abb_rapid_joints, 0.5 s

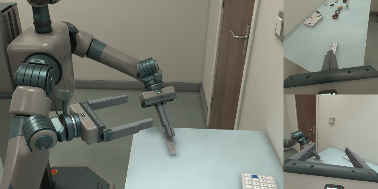R joints -8 41 69 142 -77 73 -4, 397 -423 243, 87 49 -7, 49 -87 -3, 128. L joints 62 1 -66 111 -133 81 -152, 521 -247 38, 29 -64 -71, -91 -41 0, 1. Torso joints 536. Camera 405 -1155 687, 1 88 -47, 100 -2 -1
T_ROB_R: MoveAbsJ [-8.3,41.5,68.5,141.8,-76.7,72.8,-4.3], vmax, fine, tool0;
T_ROB_R: g_MoveTo 128.0;
T_ROB_L: MoveAbsJ [62.4,1.2,-65.6,111.3,-133.4,80.9,-151.6], vmax, fine, tool0;
T_ROB_L: g_MoveTo 0.5;
Set_torso [536.4];

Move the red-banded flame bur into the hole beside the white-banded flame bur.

T_ROB_L: MoveAbsJ [63.2,1.1,-65.1,111.5,-132.6,81.5,-151.2], vmax, fine, tool0;
T_ROB_L: g_MoveTo 0.3;
